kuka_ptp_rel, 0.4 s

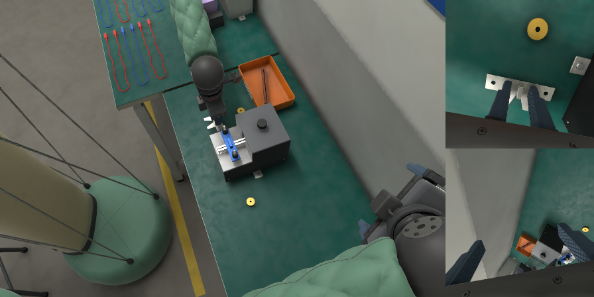R joints 38 29 -18 88 66 -91 66, 898 -268 329, 22 56 -80, -61 -56 -56, 110. L joints 63 40 -106 106 -123 66 -87, 598 132 17, 0 0 -100, 27 -96 0, 26. Torso joints 916. Base. Camera 666 -416 836, -6 47 -88, 99 -6 -10

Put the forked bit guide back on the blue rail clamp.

L: PTP_REL {A1 -0.03, A2 -0.03, A3 -0.02, A4 -0.17, A5 0.10, A6 -0.07, A7 -0.13}
L: GRIP(0.0)
